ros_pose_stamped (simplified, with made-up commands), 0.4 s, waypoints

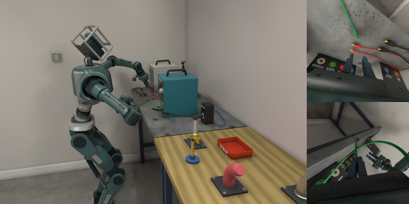R 313 31 947, 53 80 -28, -65 60 47, 5. L 479 284 1000, 43 12 -90, -26 97 0, 26. Base. Camera 93 -1645 1487, 21 93 -30, 97 -23 -3
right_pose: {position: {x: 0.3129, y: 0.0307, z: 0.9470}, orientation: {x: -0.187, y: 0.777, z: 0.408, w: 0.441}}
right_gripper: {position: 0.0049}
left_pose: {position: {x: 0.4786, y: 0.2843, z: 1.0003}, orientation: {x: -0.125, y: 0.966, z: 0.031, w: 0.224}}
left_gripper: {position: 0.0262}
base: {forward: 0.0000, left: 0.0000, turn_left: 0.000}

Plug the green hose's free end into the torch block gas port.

right_pose: {position: {x: 0.3133, y: 0.0313, z: 0.9471}, orientation: {x: -0.187, y: 0.777, z: 0.408, w: 0.441}}
right_gripper: {position: 0.0000}
left_pose: {position: {x: 0.4798, y: 0.2338, z: 0.9628}, orientation: {x: -0.228, y: 0.945, z: 0.056, w: 0.229}}
base: {forward: 0.0003, left: -0.0001, turn_left: 0.001}
